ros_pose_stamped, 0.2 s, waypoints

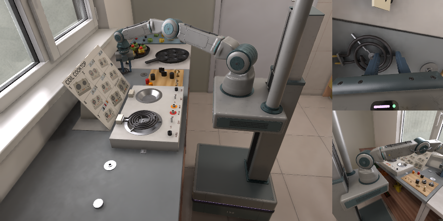R 731 -253 21, 1 0 -100, -95 -31 0, 35. Base. Camera 214 989 668, 17 -78 -60, -98 -18 -4
pose: {position: {x: 0.7306, y: -0.2525, z: 0.0210}, orientation: {x: 0.810, y: -0.587, z: 0.003, w: 0.000}}
gripper: {position: 0.0353}
base: {forward: 0.0000, left: 0.0000, turn_left: 0.000}

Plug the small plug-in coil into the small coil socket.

pose: {position: {x: 0.7282, y: -0.2530, z: 0.0389}, orientation: {x: 0.810, y: -0.587, z: 0.003, w: 0.000}}
gripper: {position: 0.0014}
